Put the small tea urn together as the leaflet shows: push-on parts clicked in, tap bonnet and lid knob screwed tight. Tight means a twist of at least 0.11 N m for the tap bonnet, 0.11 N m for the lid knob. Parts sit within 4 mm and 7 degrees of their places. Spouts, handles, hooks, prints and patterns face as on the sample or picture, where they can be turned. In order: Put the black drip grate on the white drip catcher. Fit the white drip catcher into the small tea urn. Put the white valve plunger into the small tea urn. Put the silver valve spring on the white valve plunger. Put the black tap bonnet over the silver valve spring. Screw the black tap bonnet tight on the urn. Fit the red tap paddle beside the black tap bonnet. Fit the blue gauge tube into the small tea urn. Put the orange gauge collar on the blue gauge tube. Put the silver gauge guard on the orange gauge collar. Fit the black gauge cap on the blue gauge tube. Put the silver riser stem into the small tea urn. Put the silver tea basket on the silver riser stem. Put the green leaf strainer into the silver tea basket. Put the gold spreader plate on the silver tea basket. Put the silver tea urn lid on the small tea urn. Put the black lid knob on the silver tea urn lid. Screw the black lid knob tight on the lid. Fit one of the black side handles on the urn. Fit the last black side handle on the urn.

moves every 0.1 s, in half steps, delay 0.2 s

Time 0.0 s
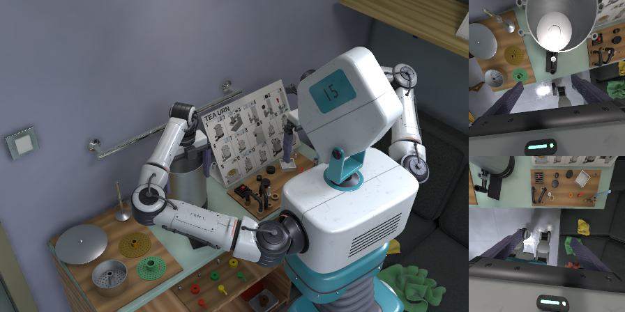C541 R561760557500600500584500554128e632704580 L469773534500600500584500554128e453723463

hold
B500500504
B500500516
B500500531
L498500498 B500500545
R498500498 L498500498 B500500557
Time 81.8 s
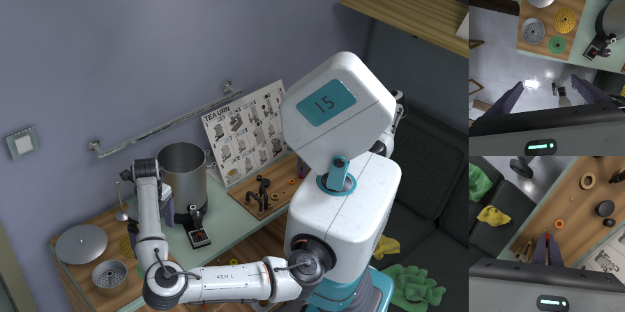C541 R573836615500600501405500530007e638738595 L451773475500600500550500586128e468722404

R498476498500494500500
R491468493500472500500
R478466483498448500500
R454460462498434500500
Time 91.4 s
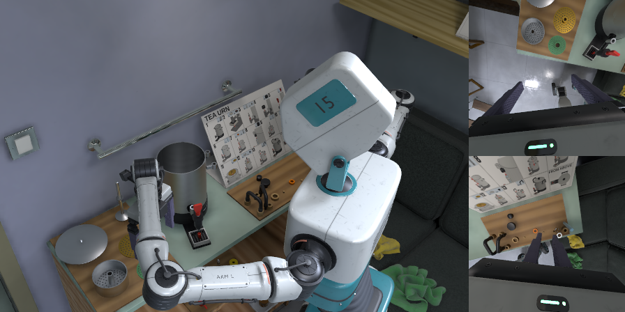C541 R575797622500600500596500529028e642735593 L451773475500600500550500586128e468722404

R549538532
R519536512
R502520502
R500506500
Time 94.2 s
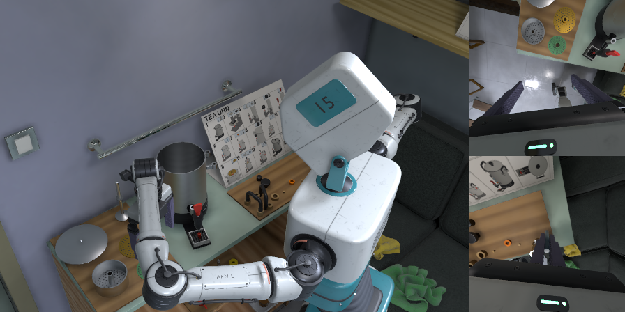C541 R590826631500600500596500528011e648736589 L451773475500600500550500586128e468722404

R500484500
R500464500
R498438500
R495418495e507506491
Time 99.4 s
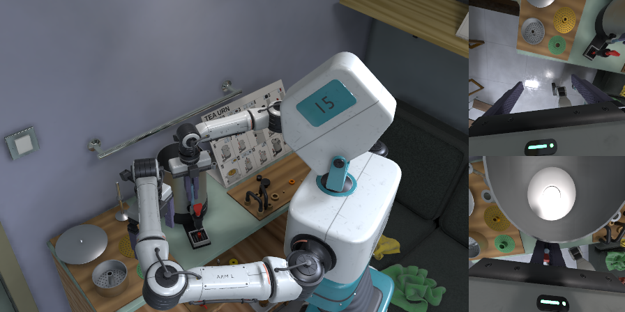C541 R470803548500600500593500537011e541734571 L451773475500600500550500586128e469722404

R500532502
R500530502
hold
hold
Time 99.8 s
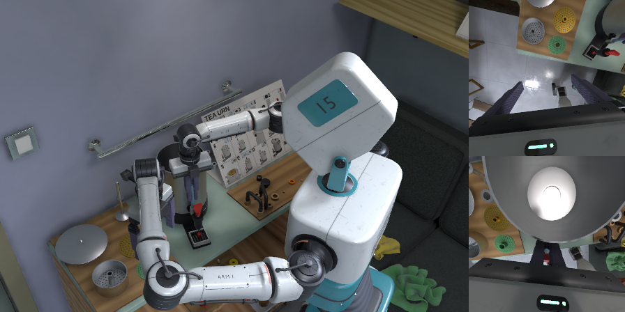C541 R470803548500600500593500537011e541734571 L451773475500600500550500586128e469722404

R500522502
R500512502
R500504500
R500496500
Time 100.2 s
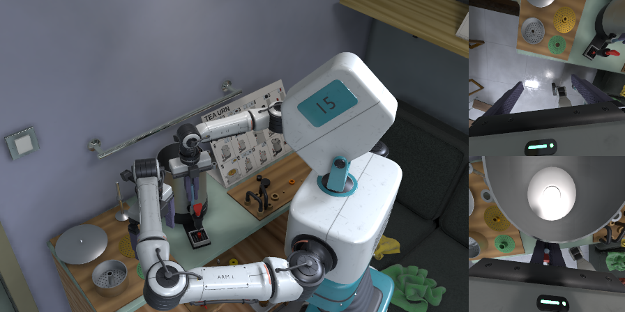C541 R470803548500600500593500537011e541734571 L451773475500600500550500586128e468722404

hold
R500494500
hold
hold
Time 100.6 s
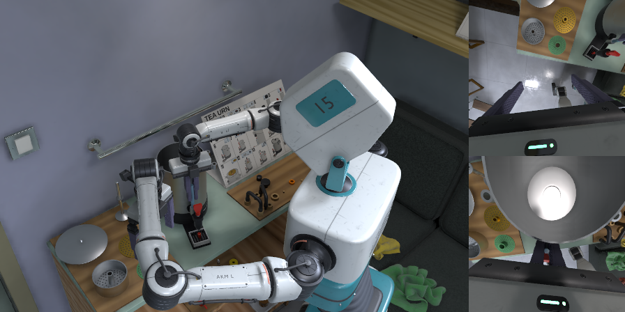C541 R470803548500600500593500537011e542734572 L451773475500600500550500586128e469722404

R500500500500500500500
hold
hold
hold
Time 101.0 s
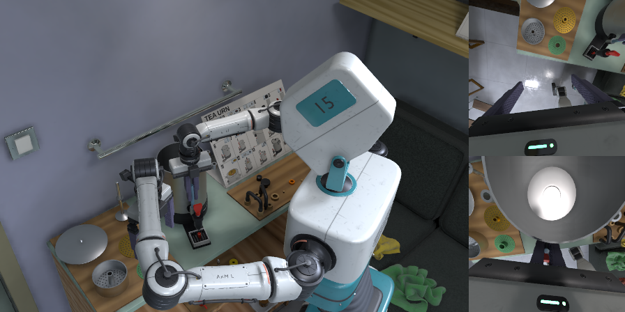C541 R470803548500600500593500537011e542734572 L451773475500600500550500586128e469722404

R500500500500500500511
hold
hold
hold
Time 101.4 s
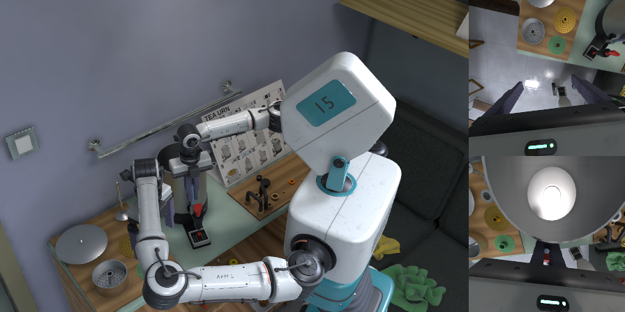C541 R470803548500600500593500537011e542734572 L451773475500600500550500586128e469722404

hold
hold
hold
hold
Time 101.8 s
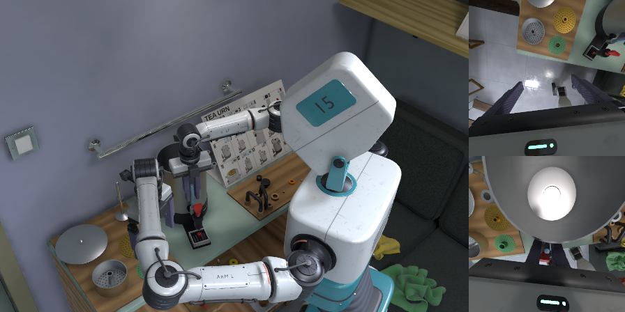C541 R470803548500600500593500537022e542734572 L451773475500600500550500586128e469722404

R500480500
R500458500
R500436500
R500420500500498498500
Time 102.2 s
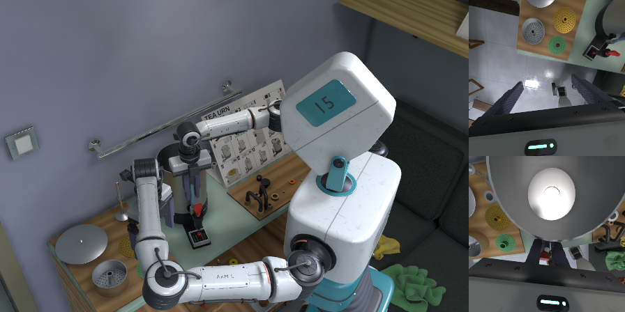C541 R470800548500600500593500537022e542733572 L451773475500600500550500586128e469722404

R502404502500496498500
R507398509500494500500
R525402525500490500500
R547418546500486500500
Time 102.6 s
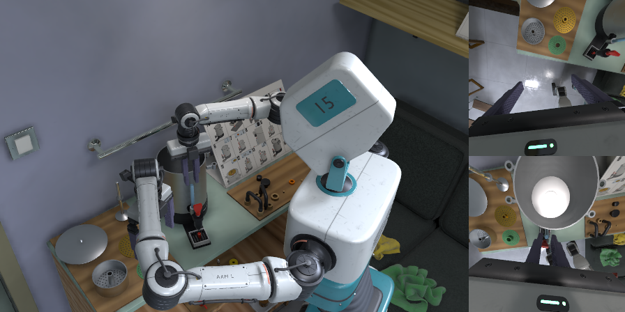C541 R471782548501600500592499539022e541725570 L451773475500600500550500586128e469722404

R567462566500484500500
R579510580500486498517
R581544580500488498500
R580558576500490498500
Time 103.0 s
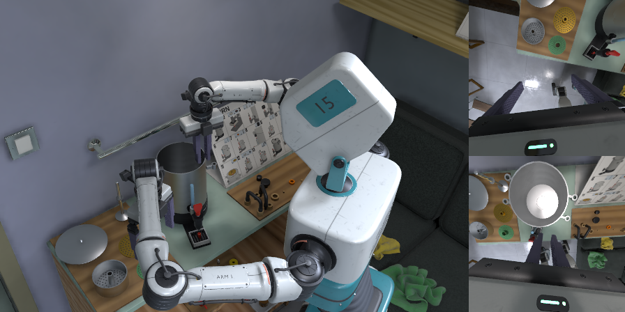C541 R482769559500600500587500549022e550717578 L451773475500600500550500586128e468722404

R580566572500490498500
R583568568498492498500
R583568564498492500500
R586566560500490500500
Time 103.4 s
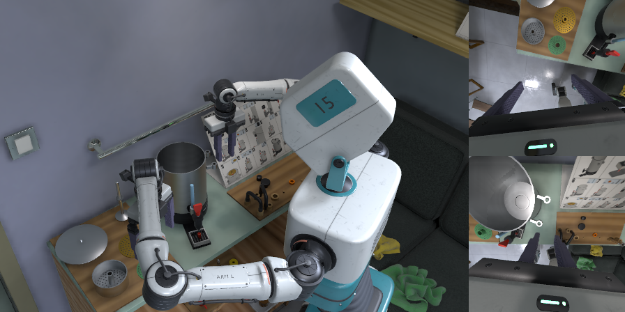C541 R500782576500600500583500555039e569725594 L451773475500600500550500586128e469722404

R588566557500490498500
R590566553500492498500e599522518
R593568549500492500500e600518510
R595566545500490500500
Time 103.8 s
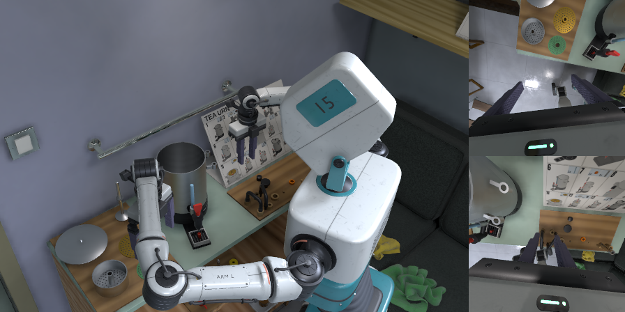C541 R519796589500600500579500561039e590733601 L451773475500600500550500586128e469722404

R596566541500492498500
R596566540500494498500
R596570538500494500500
R592574537500492500500
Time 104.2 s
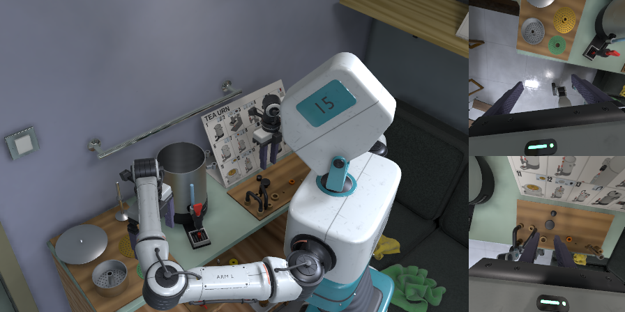C541 R540811599500600500575500566039e612737602 L451773475500600500550500586128e469722404

R583578532500490500500
R567576526500490500500
R542562517500492498500
R517544508
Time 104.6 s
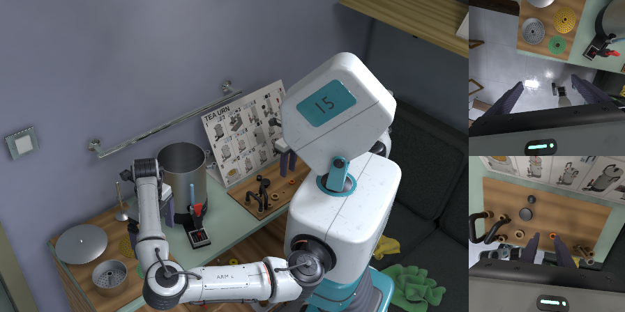C541 R559828606500600500571500571039e630739598 L451773475500600500550500586128e469722404

R502522502502498500500
hold
R500500498
hold
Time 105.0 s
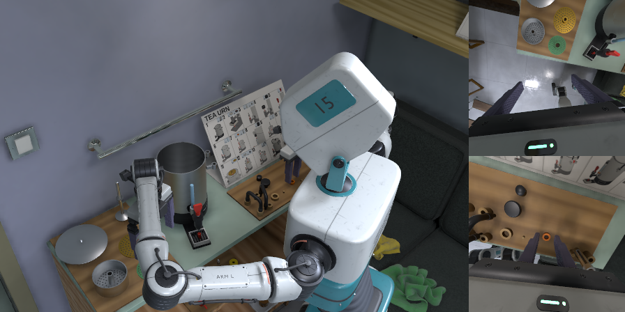C541 R563836608500600500568500573039e631740597 L451773475500600500550500586128e469722404

hold
hold
hold
R500510498
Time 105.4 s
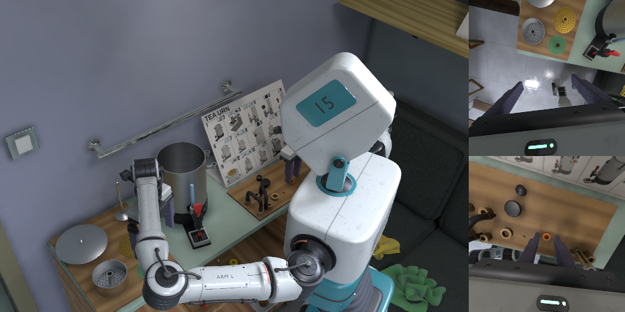C541 R563836608500600500568500573039e632740597 L451773475500600500550500586128e469722404

R500520498498502500500
R502522498
R500518500
R500510500
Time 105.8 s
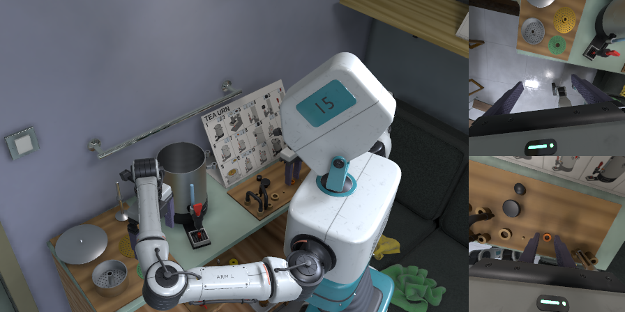C541 R563839607501600499569500572039e631740598 L451773475500600500550500586128e469722404

R500504500
hold
R500500500500500502472
hold
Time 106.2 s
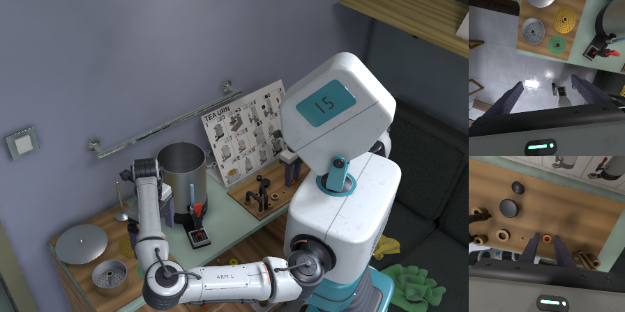C541 R563841607501600499569500572039e630741598 L451773475500600500550500586128e469722404

hold
hold
hold
hold
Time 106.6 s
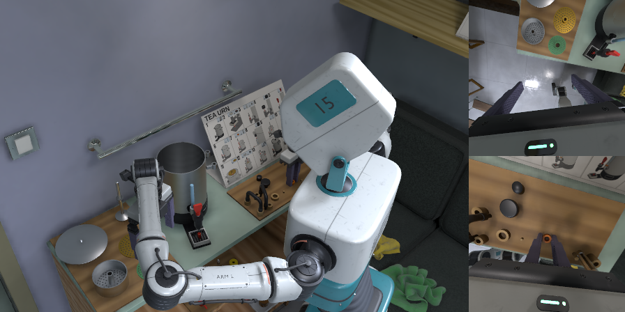C541 R563841607500600499569501572022e630741598 L451773475500600500550500586128e469722404

hold
hold
R498484500
R494468497500502500500
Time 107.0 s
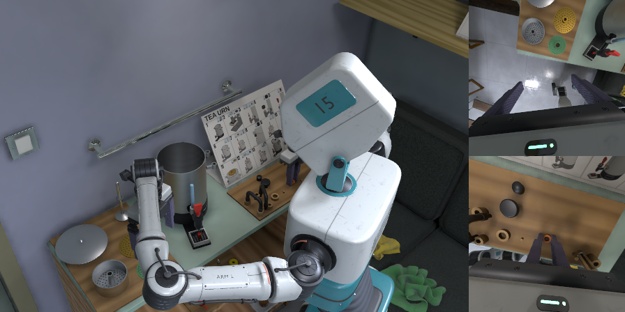C541 R563841607500600499569501572022e630741598 L451773475500600500550500586128e469722404

R480448482500508498500
R462434461500512498500
R444430443500510500500
R433436434500508500500e448492518
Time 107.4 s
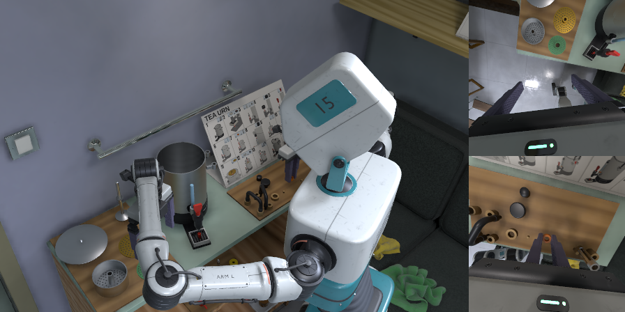C541 R560832605500600500572500570022e631740598 L451773475500600500550500586128e469722404

R428444429500508500500
R424446429500508500500
R424450427498510500500
R422450428498510500500
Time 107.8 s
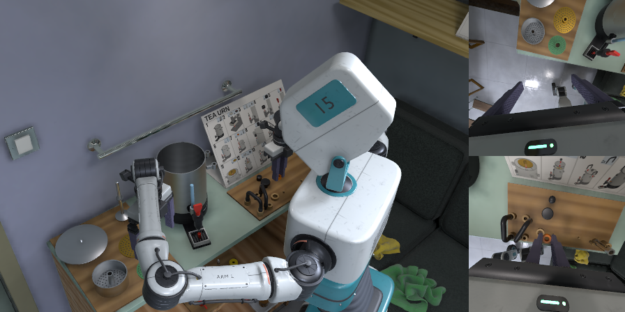C541 R545818590500600500576500565022e621738601 L451773475500600500550500586128e469722404

R417450434500510500500
R415450438500510500500
R414450440500510500500
R410448443500510502500e398474478
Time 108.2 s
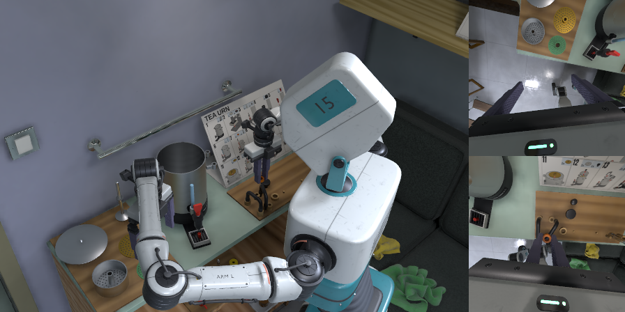C541 R528807575501600500581499559022e600737603 L451773475500600500550500586128e469722404

R408448447500510502500e401470470
R407450453500510502500e404474462
R404452457500510502500e407478455
R402450458500508502500e410476447
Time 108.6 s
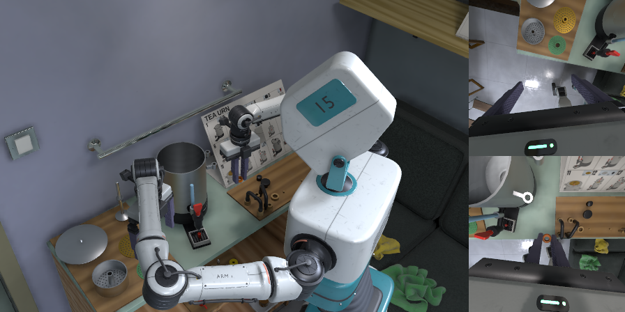C541 R508796563501600500585499552022e577732598 L451773475500600500550500586128e468722404

R400452460500508502500e411472437
R400458460500508502500
R404470462500510502500
R413484468502512502500
